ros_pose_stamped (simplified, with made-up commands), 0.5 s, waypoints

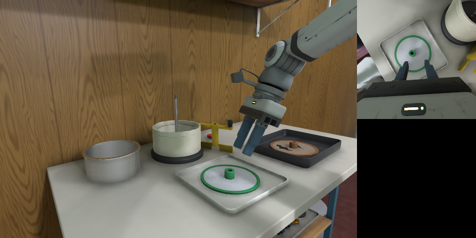R 371 -50 76, 24 35 -91, 79 -61 -2, 42. Camera 136 413 262, 68 -70 -22, -72 -69 -3
pose: {position: {x: 0.3710, y: -0.0500, z: 0.0764}, orientation: {x: -0.877, y: -0.430, z: -0.188, w: 0.104}}
gripper: {position: 0.0425}

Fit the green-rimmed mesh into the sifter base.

pose: {position: {x: 0.3777, y: -0.0073, z: 0.0634}, orientation: {x: -0.827, y: -0.508, z: -0.203, w: 0.129}}
